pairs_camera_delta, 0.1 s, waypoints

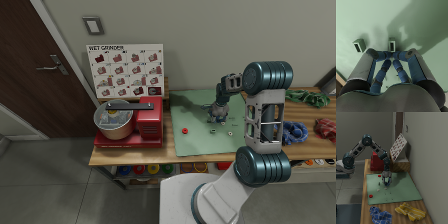R 309 47 906, 10 61 79, 67 -63 40, 13, tips 0 -16 158, 16 0 158, 0 16 157, -16 0 157. Base. Camera 776, 0 -62 -79

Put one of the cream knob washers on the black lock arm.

position x=+1 y=-2 z=-3 rotation rx=+0.0 ry=-0.4 rz=-0.4 grip=-1 thumb thumb_x=+0 thumb_y=+0 thumb_z=+0 index index_x=+0 index_y=+0 index_z=+0 middle middle_x=+0 middle_y=+0 middle_z=+0 ring ring_x=-1 ring_y=+0 ring_z=+1 | base forward=+0 left=+0 turn_left=+0.0
